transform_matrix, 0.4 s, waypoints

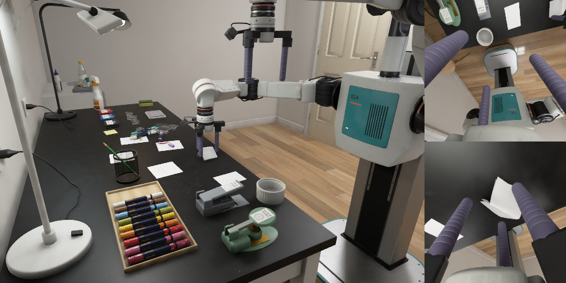R 626 -337 35, 0 0 -100, 22 -98 0, 78. L 592 -40 373, 0 0 -100, 0 -100 0, 116. Camera 1068 628 488, -41 -84 -36, -90 44 0
right matrix: 0.975 0.221 0.003 0.626 0.221 -0.975 -0.001 -0.337 0.002 0.002 -1.000 0.035; gripper: 0.078
left matrix: 1.000 -0.001 -0.002 0.592 -0.001 -1.000 0.001 -0.040 -0.002 -0.001 -1.000 0.373; gripper: 0.116

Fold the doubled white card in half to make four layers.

right matrix: 0.943 0.332 -0.004 0.614 0.332 -0.943 0.004 -0.342 -0.002 -0.005 -1.000 0.035; gripper: 0.040
left matrix: 1.000 -0.001 -0.002 0.592 -0.001 -1.000 0.002 -0.040 -0.002 -0.002 -1.000 0.373
